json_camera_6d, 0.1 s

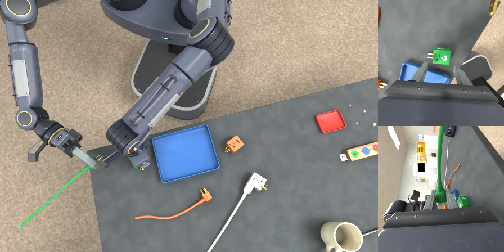R -284 111 811, 80 60 -1, -20 27 94, 24. L -157 91 890, 1 29 96, -54 -81 25, 65. Camera 936, -1 -29 -96
{"right": {"position": [-0.284, 0.111, 0.811], "rotation": [-0.569, 0.751, -0.336, -0.196, 0.273, 0.942], "gripper": 0.024}, "left": {"position": [-0.157, 0.091, 0.890], "rotation": [-0.844, 0.514, -0.151, -0.536, -0.806, 0.251], "gripper": 0.065}}

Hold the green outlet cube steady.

{"right": {"position": [-0.284, 0.111, 0.811], "rotation": [-0.568, 0.751, -0.337, -0.197, 0.273, 0.942], "gripper": 0.000}, "left": {"position": [-0.157, 0.099, 0.912], "rotation": [-0.849, 0.507, -0.148, -0.528, -0.811, 0.251], "gripper": 0.065}}
